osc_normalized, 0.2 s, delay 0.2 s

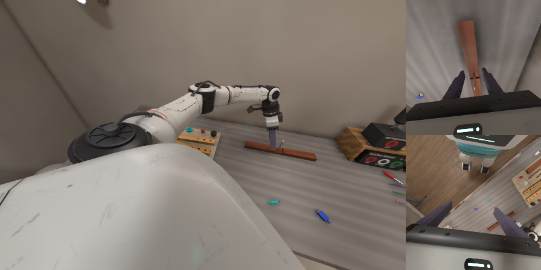R 372 7 475, 0 0 -100, 0 100 0, 128. L 639 385 61, 25 -23 -94, 65 76 0, 53. Base. Head 65 40. Camera 106 77 529, 32 69 -64, 91 -42 0

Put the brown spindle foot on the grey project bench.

[0.000, 0.000, 0.000, 0.000, 0.000, 0.000, -1.00, 0.008, -0.006, -0.057, 0.000, 0.000, 0.000, 0.17, 0.000, 0.000, 0.000, 0.000, 0.000]
